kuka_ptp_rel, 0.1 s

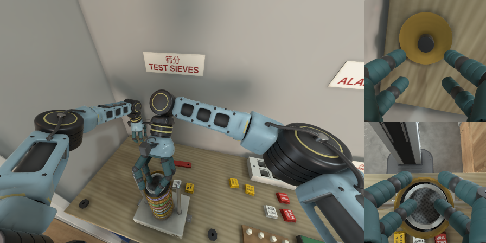R joints 98 -11 -87 69 135 -98 -5, 274 143 261, -62 0 -79, 0 100 0, 27, tips 19 -22 131, 19 22 131, -19 18 130, -19 -18 130. L joints 95 43 -119 53 109 -72 21, 584 400 70, 0 0 -100, -97 -26 0, 41, tips 18 28 131, 19 -29 131, -19 -28 131, -19 29 131. Torso joints 687. Base. Camera 139 24 601, 77 20 -61, 25 -97 0

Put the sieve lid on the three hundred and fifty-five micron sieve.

R: GRIP(27.4)
R: SET_middle({middle_x 0.0, middle_y 1.0, middle_z 0.0})
L: GRIP(40.8)
